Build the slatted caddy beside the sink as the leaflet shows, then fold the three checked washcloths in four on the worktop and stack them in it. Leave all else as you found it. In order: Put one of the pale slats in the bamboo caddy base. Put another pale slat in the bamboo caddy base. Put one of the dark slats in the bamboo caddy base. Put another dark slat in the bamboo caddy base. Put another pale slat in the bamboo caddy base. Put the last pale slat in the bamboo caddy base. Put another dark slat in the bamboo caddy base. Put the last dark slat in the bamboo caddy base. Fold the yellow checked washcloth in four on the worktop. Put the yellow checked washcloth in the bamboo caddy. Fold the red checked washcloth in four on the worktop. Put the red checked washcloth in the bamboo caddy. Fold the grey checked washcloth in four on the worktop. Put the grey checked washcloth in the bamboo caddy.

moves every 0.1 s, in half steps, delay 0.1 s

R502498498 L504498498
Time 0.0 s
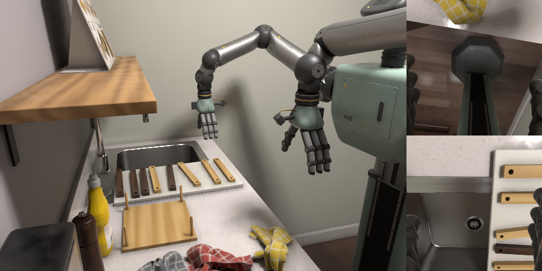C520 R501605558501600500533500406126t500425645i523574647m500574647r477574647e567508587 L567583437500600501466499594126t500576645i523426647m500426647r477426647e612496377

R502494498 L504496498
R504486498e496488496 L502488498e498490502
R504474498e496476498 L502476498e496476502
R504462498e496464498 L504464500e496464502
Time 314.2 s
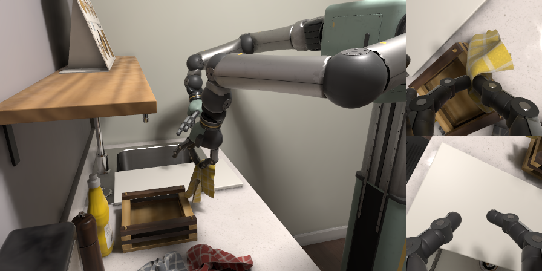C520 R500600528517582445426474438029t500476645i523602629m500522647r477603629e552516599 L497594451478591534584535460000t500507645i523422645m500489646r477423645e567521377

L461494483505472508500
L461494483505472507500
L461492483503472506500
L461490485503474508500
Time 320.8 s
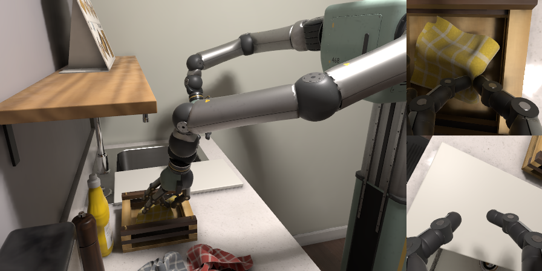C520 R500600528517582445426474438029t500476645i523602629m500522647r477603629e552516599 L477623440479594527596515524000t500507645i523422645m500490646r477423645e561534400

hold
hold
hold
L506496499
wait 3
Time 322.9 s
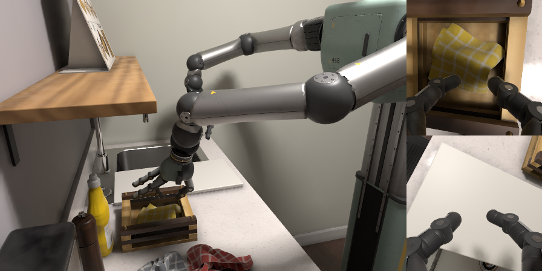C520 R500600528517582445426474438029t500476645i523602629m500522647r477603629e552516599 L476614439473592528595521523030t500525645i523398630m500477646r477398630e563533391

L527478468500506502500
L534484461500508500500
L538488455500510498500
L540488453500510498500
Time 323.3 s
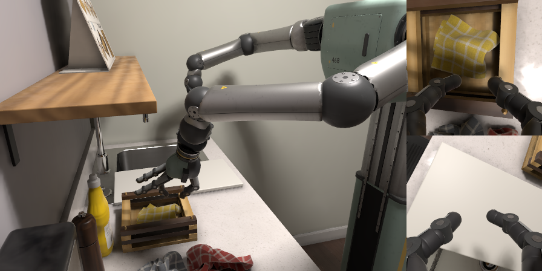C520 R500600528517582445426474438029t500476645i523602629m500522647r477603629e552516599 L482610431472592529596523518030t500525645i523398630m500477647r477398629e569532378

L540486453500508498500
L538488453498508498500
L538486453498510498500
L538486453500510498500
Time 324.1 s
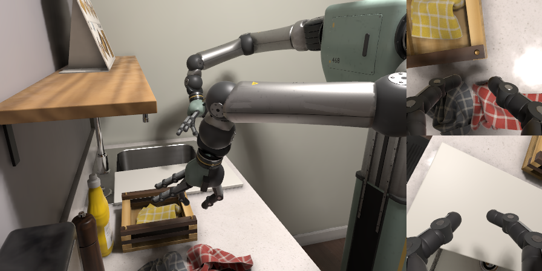C520 R500600528517582445426474438029t500476645i523602629m500522647r477603629e552516599 L497605413478593531598522505030t500525645i523398630m500477647r477398629e580530363

L529490466498506498500
L522492476500504498500e511486485
L516494483500504500500
L509496493500502500500
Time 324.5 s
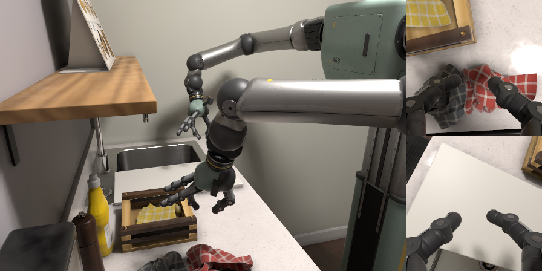C520 R500600528517582445426474438029t500476645i523602629m500522647r477603629e552516599 L502603406480593531598520500030t500525645i523398630m500477647r477398629e585527357

hold
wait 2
L502498498
R502498498t500499500m500502500 Lt500498500m500502500
R501498490500498502500t500495500m500505500 L506500499500498500500t500497499m500503499
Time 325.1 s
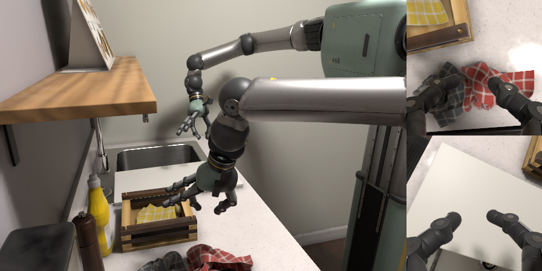C520 R500600528517582445426474438029t500476645i523602629m500522647r477603629e552516599 L503603405481593531598520500030t500525645i523398630m500477647r477398629e586527357

R498500480499496506500t500492500m500508499 L508502499500496500500t500490497i500501501m500514496r500502502
R493500463501492510500t500491500m500509499 L512506497498494498500t500498500i500499499m500501500r500500499
R488500451501490514500m500507500 L516508497498490498500t500494499i500501500m500508498r500501501
R486500436500488520500 L520510498498488496500t500502501i500499499m500495502r500498498
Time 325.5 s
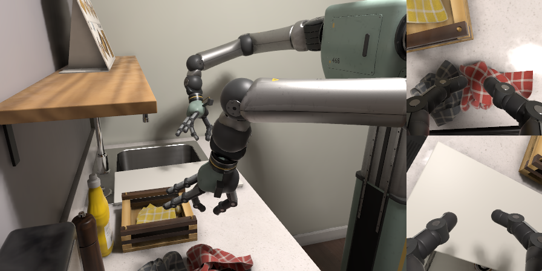C520 R499601524516582445429471436042t500469645i523602629m500529646r477603629e550516598 L504603404481593530598520502016t500519644i523399630m500485645r477399631e586527356

R484502428500486524500 L522512496498486496500t500502501i500497497
R482500426500484524500 L524512498498486496500i500497498
R482500426500484524500 L524514496496484496500i500496497
R480500428500486524500 L522512496496484496500i500498498
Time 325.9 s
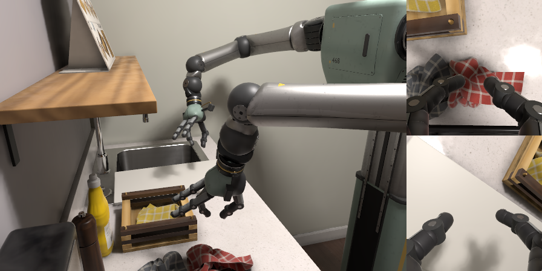C520 R494602510508584447441461429049t500466645i523602629m500533647r477603629e545518592 L508606404481594527598517512021t500521645i523399631m500481646r477399631e589529355

R480502426498484524500e471504461 L522512498498486496500
R482502428500484524500 L524512498498486496500i500499499
R480502428500486524500 L524512496496486496500
R482500426500486524500 L522512496496486496500
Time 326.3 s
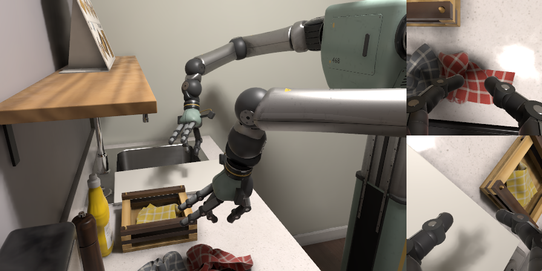C520 R489602494500585447458452423049t500466645i523602629m500533647r477603629e539520585 L513609403481596523596514523023t500521645i523399631m500481646r477399631e591531354

R482500428500484522500 L522512498496486496500
R480502428500484524500 L524514498498484496500
R480502428500486524500 L524514498498484496500
R482502428498486524500 L522512498498486496500
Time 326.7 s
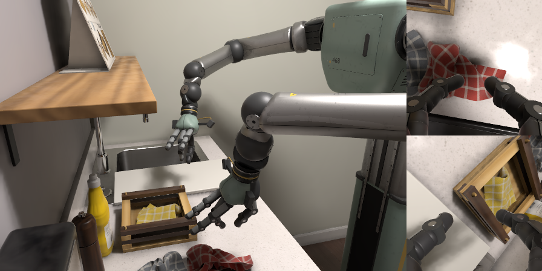C520 R485603478492584446476446419049t500466645i523602629m500533647r477603629e534522575 L517613402482597519594511533023t500521645i523399630m500481646r477399631e593532353

R482502428498484524500 L520512498497488494500
R484506432500486520500e479508442 L518514500499488494500
R486510436500490518500e481502444 L514514501500488496500
R487512441499492514500e485510444 L514516499500490496500
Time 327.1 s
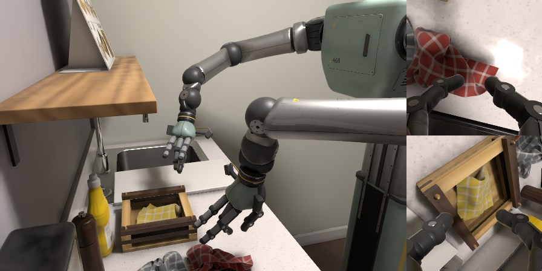C520 R480604462485582444494443418049t500466645i523602629m500533647r477603629e529524564 L521616402484597516590508542023t500521645i523399630m500481646r477399631e594534353

R489516447499494508500 L512516499500492496500
R492520451500498504500 L512516499500492496500
R496524455 L512516501498490496500
R496526455 L512516501498490496500
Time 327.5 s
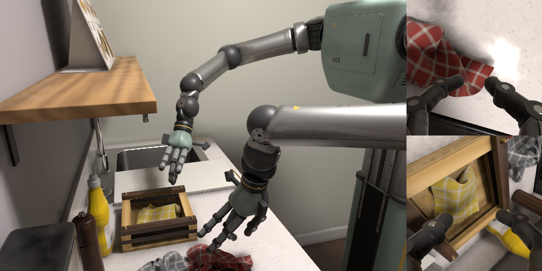C520 R477608450482580444502443418049t500466645i523602629m500533647r477603629e527527553 L524620401486598515587505548023t500521645i523399630m500481646r477399631e595536353

R494524457 L512514501500490496500
R495520463 L512512499500492496500
R497518468 L510510499500494496500
R498512478 L508508501500496498500
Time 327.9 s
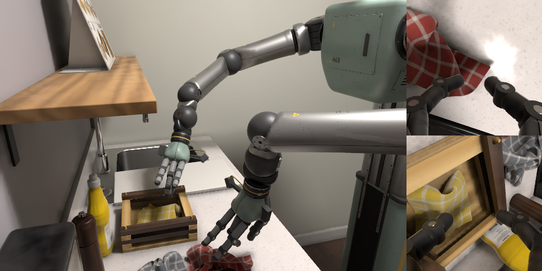C520 R475615440482580443502443418049t500466645i523602629m500533647r477603629e527531540 L526623401489598514583502555023t500521645i523399630m500481646r477399631e595537354

R499506486 L506504503500496498500
R500502496
hold
L502498502
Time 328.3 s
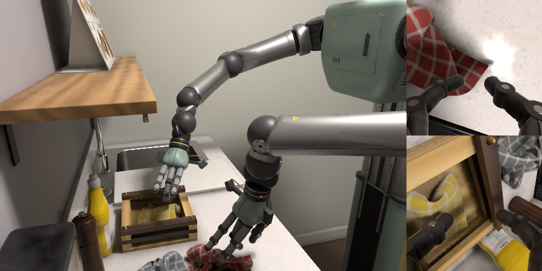C520 R475616436481580443502443418049t500466645i523602629m500533647r477603629e527532537 L527625401490598514582501557023t500521645i523399630m500481646r477399631e595538354

hold
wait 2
L500498504
hold
L500498504
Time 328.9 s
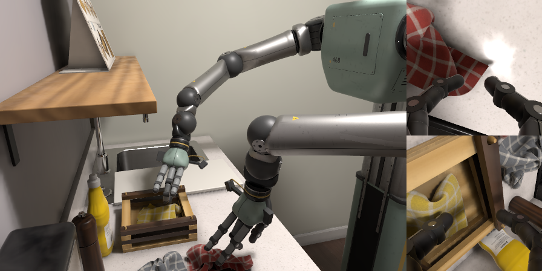C520 R475616437481580443502443418049t500466645i523602629m500533647r477603629e527532538 L527625401490598514582501557023t500521645i523399630m500481646r477399631e595538354

hold
hold
R502496502
R502498502
R504502502
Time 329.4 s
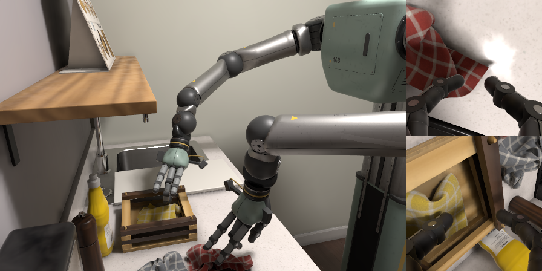C520 R475616437481580443502443418049t500466645i523602629m500533647r477603629e527532538 L526625402490598514582501557023t500521645i523399630m500481646r477399631e595538355

R508506503
R510508503500500502500
R508512503
R506514505
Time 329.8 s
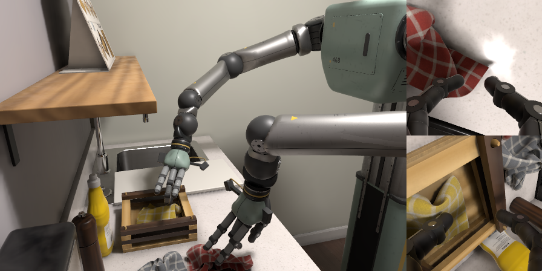C520 R476618437481580444502443418049t500466645i523602629m500533647r477603629e527533538 L526625402490598514582501557023t500521645i523399630m500481646r477399631e595538355

R501514506
R499514506
R499514506
R499514506
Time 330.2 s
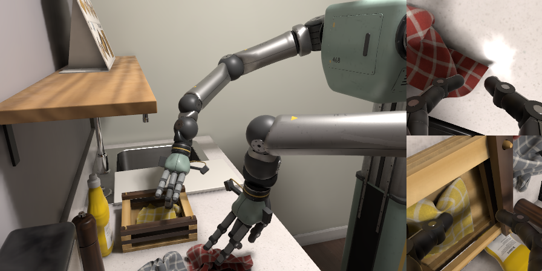C520 R476622438481580443503443418049t500466645i523602629m500533647r477603629e528535538 L526625401490598514582501557023t500521645i523399630m500481646r477399631e595538354

R499512506
R501512506
R501512508
R499512508
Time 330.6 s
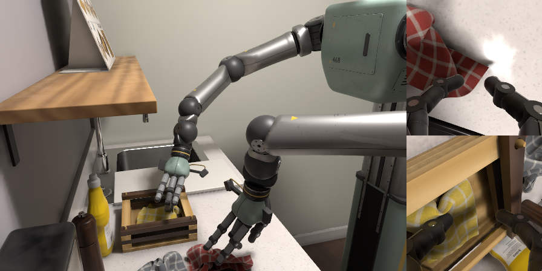C520 R475625439481580444502443418049t500466645i523602629m500533647r477603629e528536537 L526625401490598514582501557023t500521645i523399630m500481646r477399631e595538354

R499510506
R500508504
R502504504
R502496504
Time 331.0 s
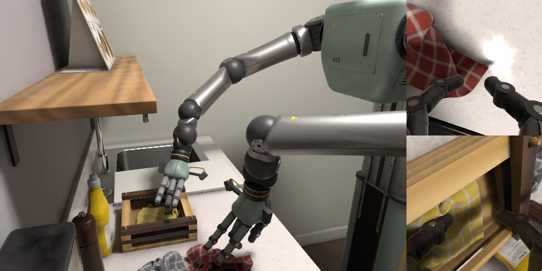C520 R475627439481580443502443418049t500466645i523602629m500533647r477603629e529537537 L526625401490598514582501557023t500521645i523399630m500481646r477399631e595538355

R502486502e494488495
R502476502t500499500
R502468502
R502466502
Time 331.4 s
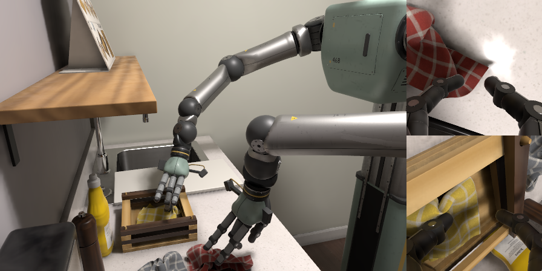C520 R474623440481580444502443418050t500465645i523602629m500533647r477603629e528535539 L526625401490598514582501557023t500521645i523399630m500481646r477399631e595538354

R504464500
R502466502
R502472502
R502478502
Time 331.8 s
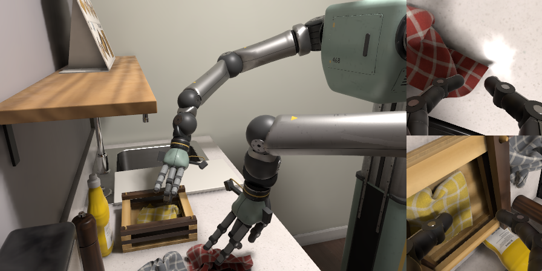C520 R475617440481580444502443418050t500465645i523602629m500533647r477603629e527532540 L526625402490598514582501557023t500521645i523399630m500481646r477399631e595538354

hold
R502494502
hold
hold
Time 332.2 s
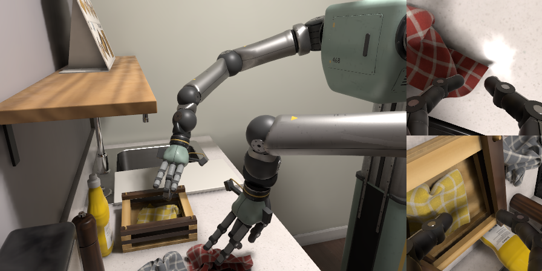C520 R474615440481580443502443418050t500465645i523602629m500533647r477603629e526531541 L526625401490598514582501557023t500521645i523399630m500481646r477399631e595538354

hold
R504496504t500503500m500496500 L502500500
R505490508t500505500m500495500 L502502500500502500500
R507482515m500495500 L504504502500504502500
R510478521t500505500m500496500 L504506502500506502500
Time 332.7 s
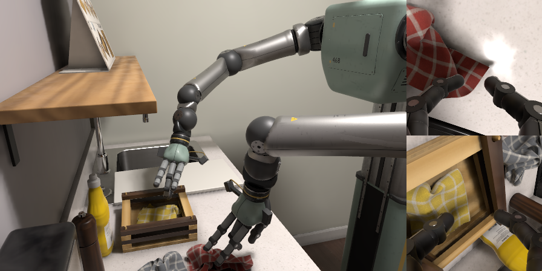C520 R475614441481580444502443418044t500468645i523602629m500530647r477603629e526530542 L526625401490598514583501556023t500521645i523399630m500481646r477399631e595538354

R512474527m500495499 L504510502500508500500
R511470529t500511497i500497503m500484495r500496504 L502512502500508500500
R513470531498500498500t500502500i500501500m500499500r500500499 L502512502500506500500
R517474534496502496500r500501499 L502510502500508500500
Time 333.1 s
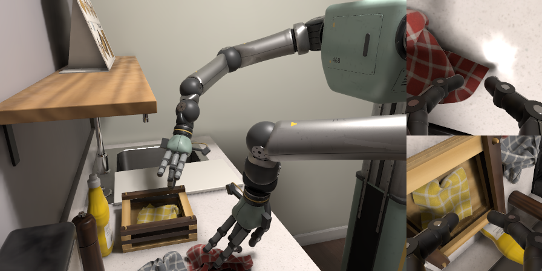C520 R477608446481580443502443418027t500475644i523601630m500519644r477601631e527528549 L527628401490598514586501552023t500521645i523399630m500481646r477399631e595539355

R523480536493506491500 L504510502500508502500
R527484541489510489500e512496549 L504512502500508502500
R530488543487512487500e517504554 L504512500500508500500
R532492545485512485500m500501500e523510556 L504512502500508500500
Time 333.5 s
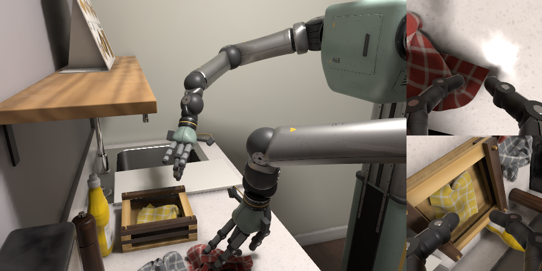C520 R482604454482578440494438422034t500473645i523601630m500525646r477603629e529527560 L527631402491598515589501547023t500521645i523399630m500481646r477399631e595540355

R534496547485514483500 L504512502500506502500
R534494545485514483500 L502512502500506502500
R534494543485512485500 L502510500
R534494545485514485500 L502508500500502500500
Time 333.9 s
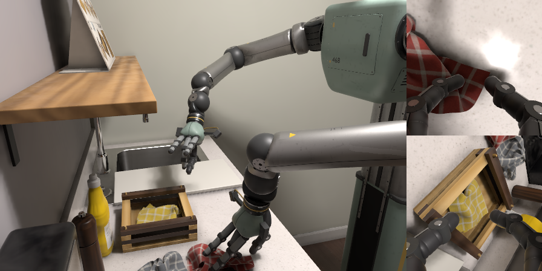C520 R489603463485573433478432430035t500473645i523601630m500526647r477603629e535529573 L527634402491598516591502542023t500521645i523399630m500481646r477399631e595541356

R534494543485514485500 L502508500
R534494543485512483500 L502508502
R534494545485512483500 L502506502
R534494545483514484500 L500504500
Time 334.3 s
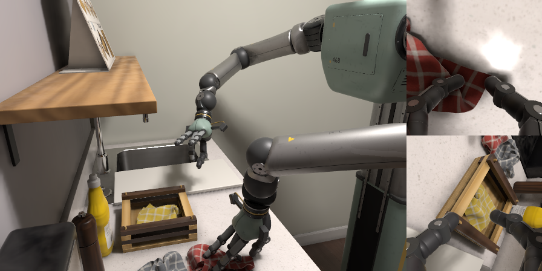C520 R496602473487567427463429441035t500473645i523601630m500526647r477603629e543530585 L527636402491598516591502542023t500521645i523399630m500481646r477399631e595542357

R534496543483514484500 L502504500
R534494543485514485500 L502504500
R531494537487512485500
R525496532489510487500 L502504498
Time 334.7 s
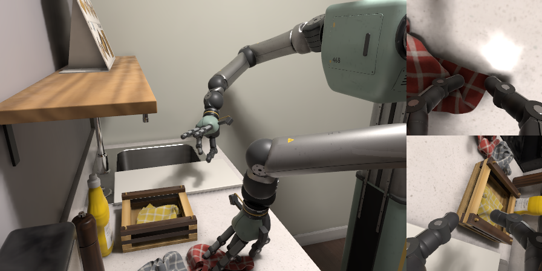C520 R503601482486561422449428453035t500473645i523601630m500526647r477603629e552529596 L527636402491598516591502542022t500521645i523399630m500481646r477399631e595542357

R518498522491506491500
R511498513494504495500 Lt500501501
R508498505
hold
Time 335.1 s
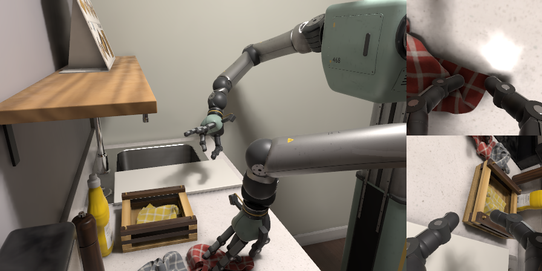C520 R506600487486557419442429460035t500473645i523601630m500526647r477603629e558528601 L527636402491598516591501542023t500521645i523399630m500481646r477399631e595542357

Lt500501501
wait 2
Lt500502500
hold
R500500496
hold
L504504500t500501501
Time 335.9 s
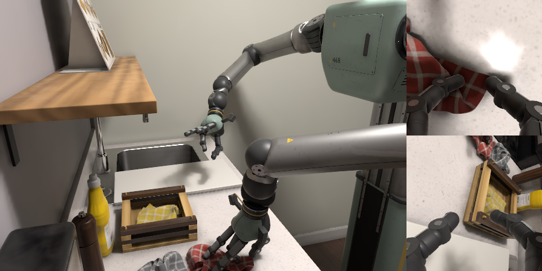C520 R506601486486557419442429460035t500473645i523601630m500526647r477603629e558528601 L527636402491598516591501542023t500522644i523399630m500481646r477399631e595542357

hold
hold
Lt500498501i500499499m500503500r500498498
R502498500 Lt500496500m500505500
L502504500500500500500t500496500
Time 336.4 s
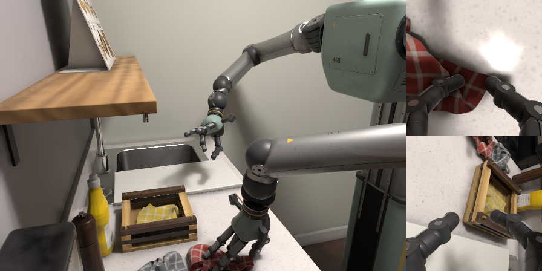C520 R506601486486557419442429460035t500473645i523601630m500526647r477603629e558528601 L527636402491598516591501542022t500521645i523399630m500481646r477399631e595542357

Lt500495500m500505500
L500504498500500500500m500505500
Lt500495500m500505500
Lt500495500m500505500
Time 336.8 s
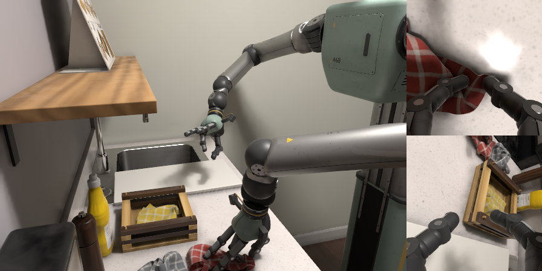C520 R506601487486557419442429460035t500473645i523601630m500526647r477603629e558528601 L527636402492598516591501542014t500519645i523399631m500487647r477400631e594542357

Lt500495500m500505500
Lt500495500m500505500
Lt500494500m500505500
Lm500505500
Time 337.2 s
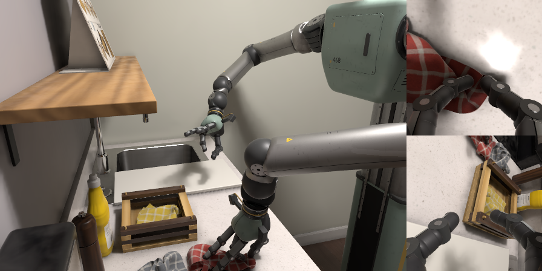C520 R506601487486557419442429460035t500473645i523601630m500526647r477603629e558528601 L527636402492598516591500542005t500516645i523399631m500492647r477400631e594542357

Lt500494500m500506500
Lt500494499
Lt500493499
Lt500494499m500503499
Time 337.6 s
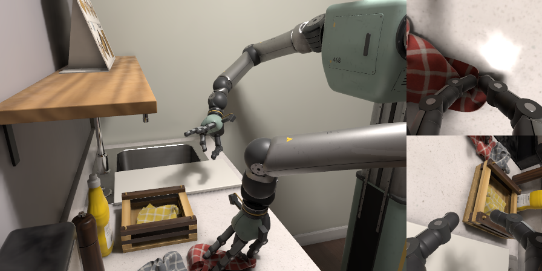C520 R506601487486557419442429460035t500473645i523601630m500526647r477603629e558528601 L527636402492598516591500542000t500514646i523399631m500495648r477400631e594542357

Lt500487494i500500499m500518490r500499499
Lt500477488i500502502m500533479r500502501
Lt500469482i500505504m500542467r500505504
Li500506505r500506505
Li500507505r500505503
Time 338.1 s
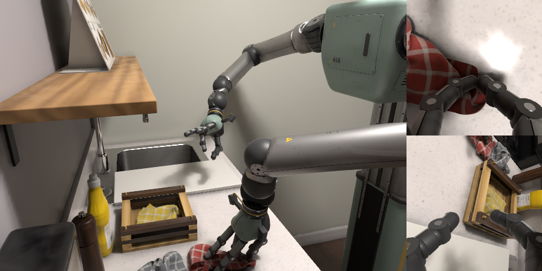C520 R506601486486557419442429460035t500473645i523601630m500526647r477603629e558528601 L527636402492598516591500542000t500512645i523404635m500497647r477406636e594542357

Lt500471483i500506504m500541468r500503502
Li500505503r500503502
Li500505503r500506503
Li500506504r500505503
Li500506503r500504502
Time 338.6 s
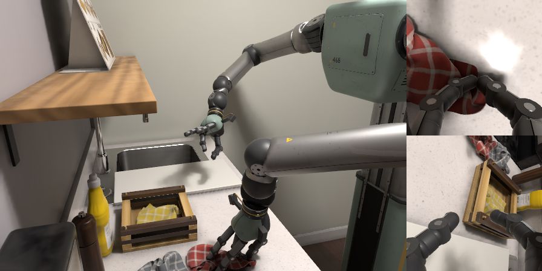C520 R506601486486557419442429460035t500473645i523601630m500526647r477603629e558528601 L527636402492598516591501542000t500512645i523411640m500497647r477411640e594542357

Lr500505503
hold
Li500504502
Li500505502
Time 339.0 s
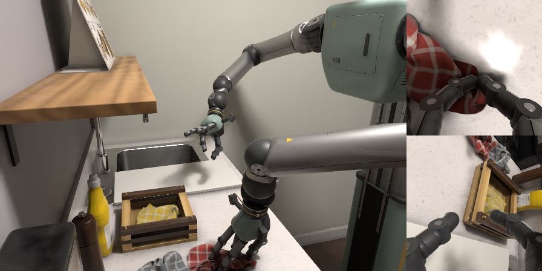C520 R506601487486557419442429460035t500473645i523601630m500526647r477603629e558528601 L527636402492598516591501542000t500512645i523417643m500497647r477417643e594542357

Lr500501500
hold
Lr500501500
Li500501501r500503501
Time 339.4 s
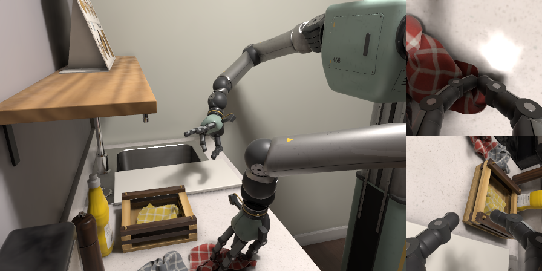C520 R506601486486557419442429460035t500473645i523601630m500526647r477603629e558528601 L527636402492598516591501542000t500509644i523421644m500501646r477418644e594542357

Lm500537471
Lr500504502
hold
Lm500538470
Lr500502501
L504502498
L504498498
L504492498m500538469
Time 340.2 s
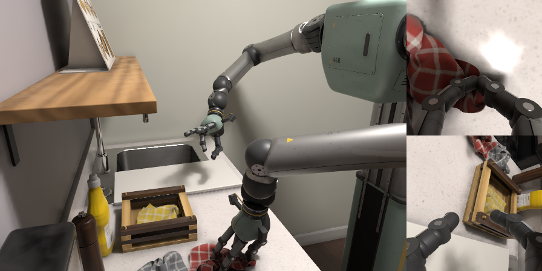C520 R506601487486557419442429460035t500473645i523601630m500526647r477603629e558528601 L527636402491598516591501542000t500509644i523422645m500499647r477420644e594542357

L504484500
L502478500t500475486i500501500m500537471
R504498500 L502472502500502502500t500480490i500502500m500531479r500502501
L504466504502502504500t500478488i500501500m500534475r500501500
